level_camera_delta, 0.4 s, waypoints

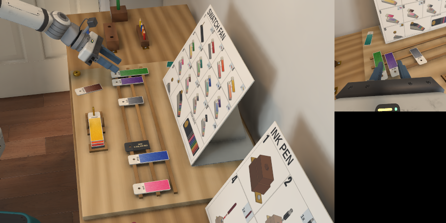R -166 918 1427, 79 61 -5, -7 1 -100, 41. Camera 1003, 0 61 79, 100 0 0

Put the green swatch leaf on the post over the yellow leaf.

R510522537500472501500
